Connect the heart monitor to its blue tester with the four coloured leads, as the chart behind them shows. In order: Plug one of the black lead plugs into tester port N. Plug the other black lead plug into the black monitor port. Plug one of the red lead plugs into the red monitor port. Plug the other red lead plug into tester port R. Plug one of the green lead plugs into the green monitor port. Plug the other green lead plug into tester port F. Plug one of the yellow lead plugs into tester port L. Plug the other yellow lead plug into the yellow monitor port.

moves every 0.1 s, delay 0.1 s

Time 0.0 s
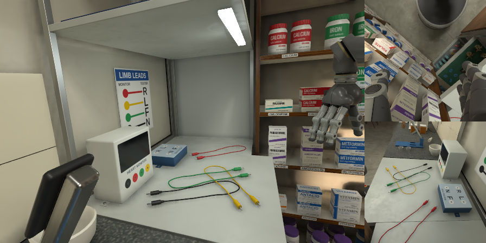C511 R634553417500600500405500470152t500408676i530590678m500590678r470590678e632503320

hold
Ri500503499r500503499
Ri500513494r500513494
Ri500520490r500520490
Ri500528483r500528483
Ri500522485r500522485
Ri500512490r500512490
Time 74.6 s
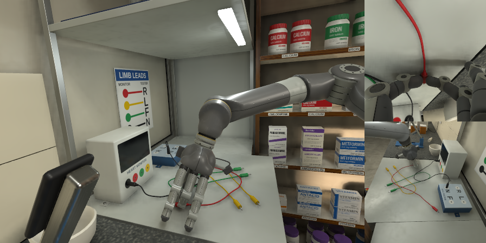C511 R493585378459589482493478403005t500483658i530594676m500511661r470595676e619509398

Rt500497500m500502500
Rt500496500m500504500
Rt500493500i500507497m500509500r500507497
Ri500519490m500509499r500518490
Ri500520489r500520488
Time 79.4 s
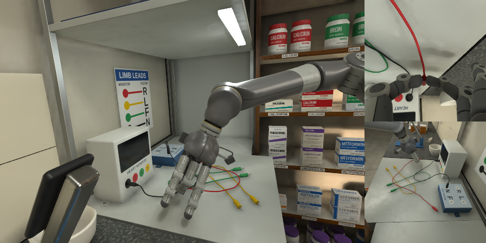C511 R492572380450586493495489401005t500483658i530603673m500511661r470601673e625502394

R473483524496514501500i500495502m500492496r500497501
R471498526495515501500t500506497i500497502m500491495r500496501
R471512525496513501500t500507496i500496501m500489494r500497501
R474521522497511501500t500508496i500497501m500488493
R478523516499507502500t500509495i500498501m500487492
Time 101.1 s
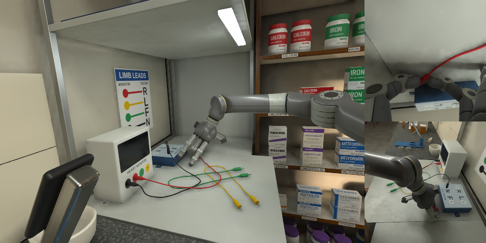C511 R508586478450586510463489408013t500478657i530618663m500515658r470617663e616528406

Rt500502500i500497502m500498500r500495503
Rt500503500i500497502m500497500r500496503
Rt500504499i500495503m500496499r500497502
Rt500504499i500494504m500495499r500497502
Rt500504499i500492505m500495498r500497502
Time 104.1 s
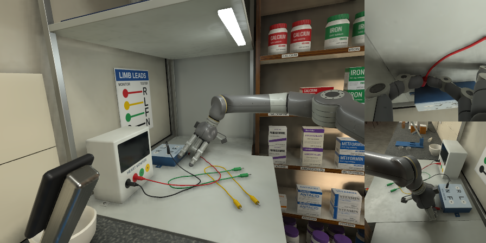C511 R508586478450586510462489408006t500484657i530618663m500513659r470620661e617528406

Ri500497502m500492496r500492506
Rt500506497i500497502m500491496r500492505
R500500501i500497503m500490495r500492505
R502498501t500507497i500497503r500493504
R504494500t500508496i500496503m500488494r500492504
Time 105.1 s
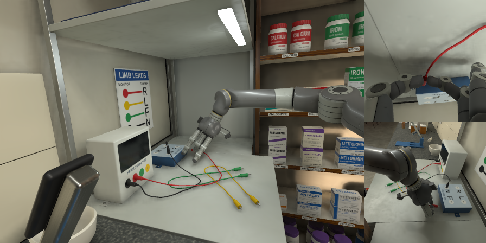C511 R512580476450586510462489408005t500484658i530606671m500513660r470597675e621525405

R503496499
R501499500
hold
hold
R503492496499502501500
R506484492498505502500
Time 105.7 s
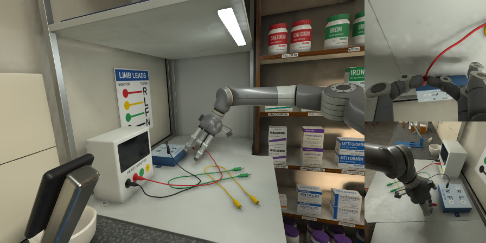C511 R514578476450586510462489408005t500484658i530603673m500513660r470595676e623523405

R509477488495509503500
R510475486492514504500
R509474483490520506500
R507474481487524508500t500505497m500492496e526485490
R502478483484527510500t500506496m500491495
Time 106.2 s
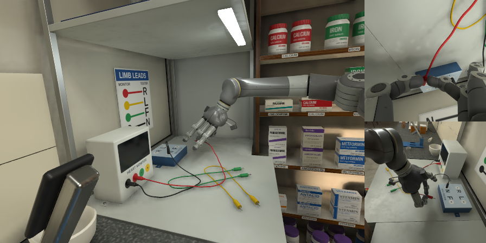C511 R518566469447584513443476421005t500484658i530603673m500513660r470595676e633514401

R497484487483528511500t500507496m500490495
R491486490482528511500t500508495m500488494
R487487491481528512500t500509495m500487493
R484490495481527512500
R482492496481527512500t500506498m500491496
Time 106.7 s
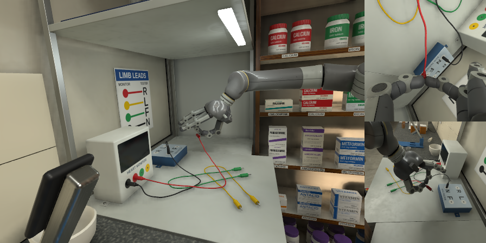C511 R515556462438577517422444473000t500488656i530603673m500507657r470595676e640507396

R479492497480527513500e493496499
R476492498480526513500
R473494500480525513500t500506497m500490495
R472495501479524514500t500507497
R481496501486515510500
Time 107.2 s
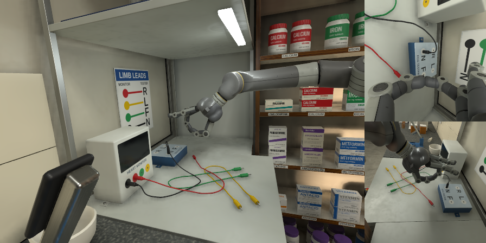C511 R502552461431569522440429536000t500489656i530603673m500507658r470595676e635504395

Rt500505498i500502499m500492496r500496502
Rt500501500i500499500m500498499r500492503
Rt500499500i500505497m500501500r500500499
R500500500500500500500i500508494r500509495
Ri500507495r500515493
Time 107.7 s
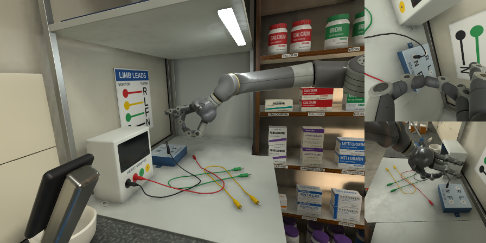C511 R497551461428566523452430552000t500489657i530603673m500508659r470589678e632504395

Ri500506496r500513494
R502499500502497498500t500499500i500510493m500501500r500510495
R505497499506494496500t500493501i500509494m500507501r500513492
R509497498511489494500t500487502i500512491m500514501r500516489
R513498497515484491500t500487501i500507494m500514501r500515488
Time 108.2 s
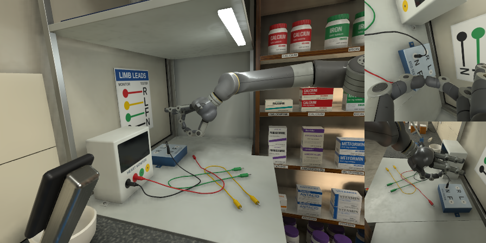C511 R498550461429567523448429547001t500486657i530614666m500511659r470609669e632503395

R516501498517480488500i500507494r500511491
R519504498520477487500i500506495r500506495
R520508498521474486500m500501500
R519512499520473486500t500501500m500498500
R514516502519473486500t500497500m500503500
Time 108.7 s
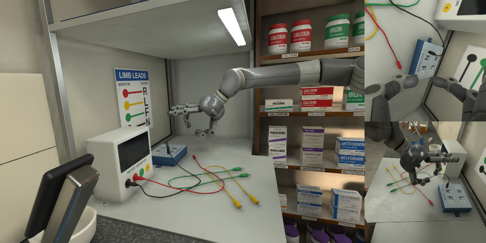C511 R508552460436574521424435495027t500474658i530624658m500524660r470625656e637503394

R510519504519472486500e497510507
R504522507519472486500e490513509
R497526510518472487500
R491527511515474488500
R489527512513477490500
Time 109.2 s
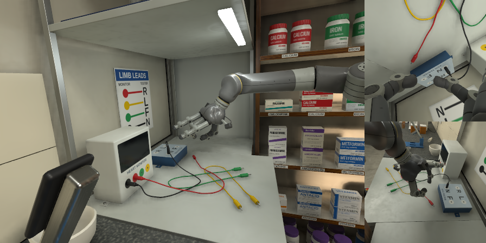C511 R512563463446582518431468435032t500472658i530625657m500527660r470625657e633509398

R489524510510482493500
R491519508507488495500
R494512504504494497500
R498504501501498499500
R500500500
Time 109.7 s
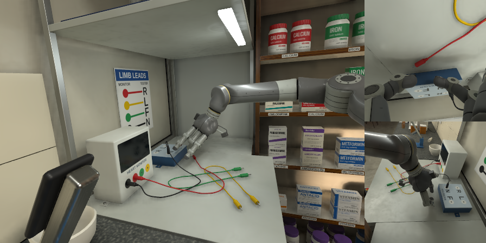C511 R507575468451586516452489413032t500471658i530625657m500527660r470625657e623516402

hold
hold
R500503501
R500507501
R500513502
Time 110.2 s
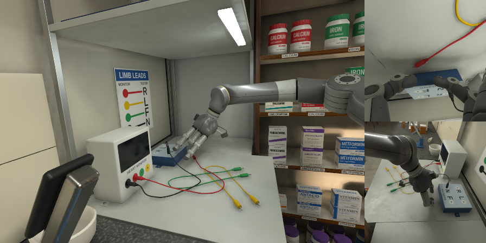C511 R507576468451586516452489413032t500471658i530625657m500527660r470625657e623517402

R501517502500501500500
R501518502
R501515501e503508504
R500511500e502507503
R500507500e501504501
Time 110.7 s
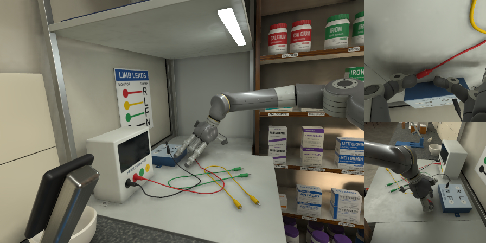C511 R507584469452586516451489413032t500471658i530625657m500527660r470625657e623520404

R500504499e500502501
R500502499e500501501
hold
Rt500499501
Rt500501501m500499500
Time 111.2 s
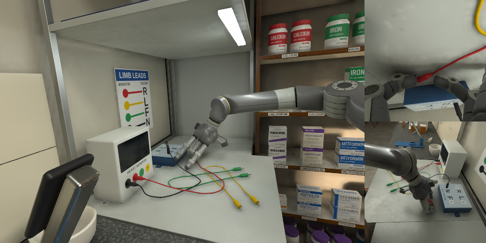C511 R507586469452586516451489413032t500471657i530625657m500527660r470625657e624521404

Rt500506501m500495500
Rt500505501
R500502500500500500500m500495499
Rt500503500m500495499
Rm500495500
Rt500499500m500499500
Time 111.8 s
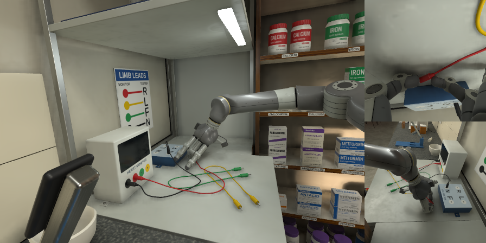C511 R507586469452586517451490413021t500476658i530625657m500521660r470625657e624521404

Rt500500499i500499501m500496498r500498502
Ri500497503r500496503
Rt500502499i500495504m500495498r500495504
Rt500502500r500496504
Rt500502500i500497503r500493505
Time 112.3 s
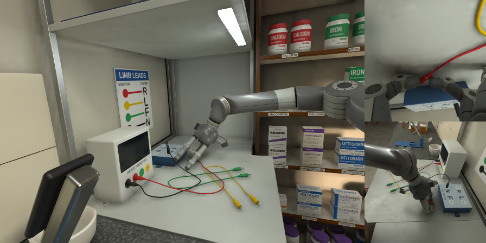C511 R507586469452586517451489413016t500477657i530621661m500516658r470621660e624521404

Rt500502500i500495504m500498500
Rt500503500i500494504m500498500
R500500500i500497503m500498500r500498501
R500499500i500496503m500498500r500499501
R501497500498502501500t500502500i500496503m500497500
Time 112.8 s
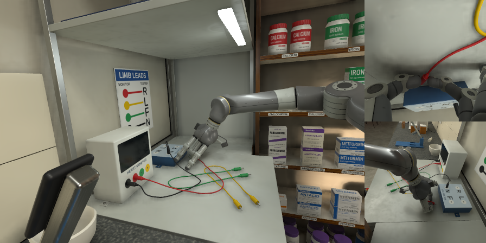C511 R507586468452586516451489413011t500480657i530618663m500514658r470614665e624521404

R503493498496505502500t500502500i500497502
R507491494495511501500t500503499i500497502m500497499r500499501
R512490487495518500500t500504499i500496503m500496499r500496503
R514491482495524498500t500504499i500494504m500495499r500494504
R515494480496527497500t500504499m500495498e503466482
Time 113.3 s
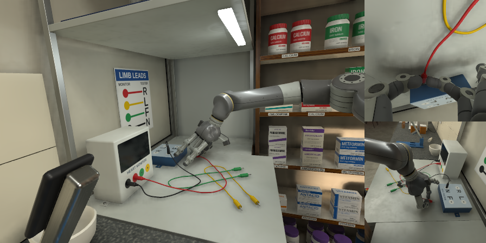C511 R511583465454587520434482427006t500482657i530612667m500512658r470612667e627516402

R515497479497528496500t500505498i500496502m500493497r500496502e499466480
R515497478499529497500t500506497i500496502m500492496r500496502e495464477
R515497477500529498500t500507497i500495503m500491496r500496502
R515499477501529500500i500495503m500490495r500496502
R515500478502529501500t500508496i500495503m500489494r500496503
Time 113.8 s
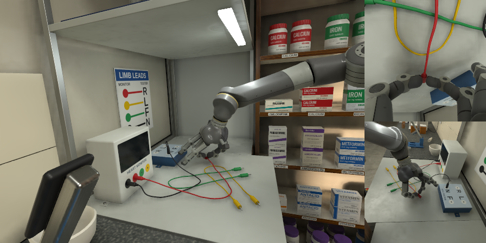C511 R520581453474589538405483474006t500483658i530605671m500511659r470605671e626496390

R515502479503527501500t500509495i500495502m500488493r500495503
R513503481504524502500i500495502m500487493r500495503e487483481
R510504486503518502500t500510495i500496502
R508503490502512501500i500497502r500496502
R503502494501507500500
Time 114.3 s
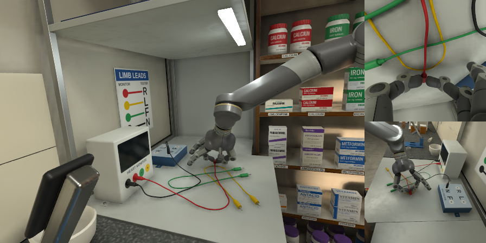C511 R528582444490585551403479515005t500483659i530598675m500511659r470599675e620484378

R500500498
R500500501500500500500t500508495i500497501m500491496r500497501
Rt500505496m500495498
hold
hold
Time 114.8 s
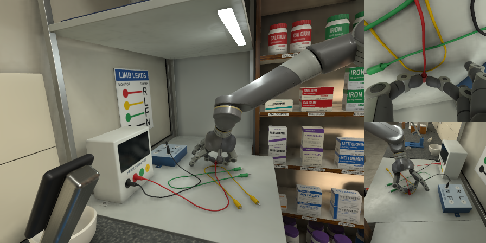C511 R528582443492585552404479519005t500483659i530594677m500511660r470594677e619483376

Ri500501500m500494497
hold
R501502499503503500500
R501504499507507499500
R499505498507507499500t500505497m500493496
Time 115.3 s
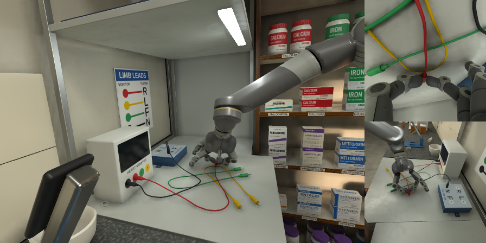C511 R529583443494583555405479522005t500483658i530595677m500511660r470594677e618483376

R499504499506506500500m500494497
R500502500504504500500t500502499m500498499
R500501499t500499500m500501500
Rt500498500m500502500
Rt500496500m500504500
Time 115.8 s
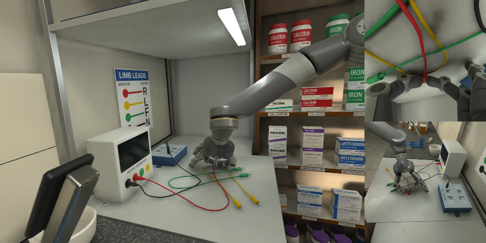C511 R528585442499579562407477527006t500483658i530595677m500512660r470594677e612482374

Rt500495500i500510495m500507500r500510495
Rt500497500i500517491r500517491
Ri500521487r500517491
Ri500519487r500516489
Ri500512491r500515489
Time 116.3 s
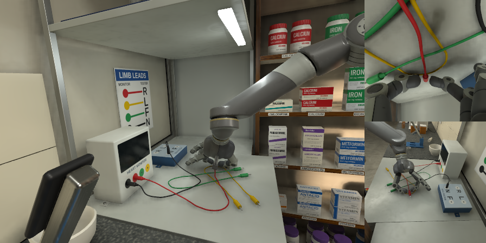C511 R529585442499579561406477527017t500479658i530613667m500519660r470610668e612482374

Ri500508493r500512491
Ri500504496
Ri500503497r500502498
Ri500503497r500501499
Ri500503497r500502498
Rt500499500m500501500r500503497
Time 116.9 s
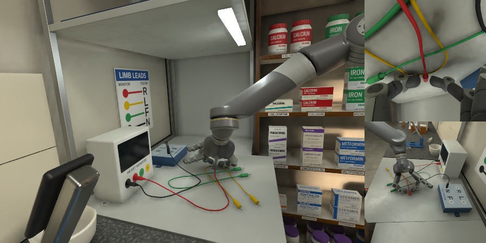C511 R528585442499579561406477527017t500478658i530620661m500519660r470622659e612482374

R500500500498499499500i500503497
R499500500495499497500i500503497r500504497
R499500501492498496500i500506494
R498501501490497495500r500502498
R499501500490498495500
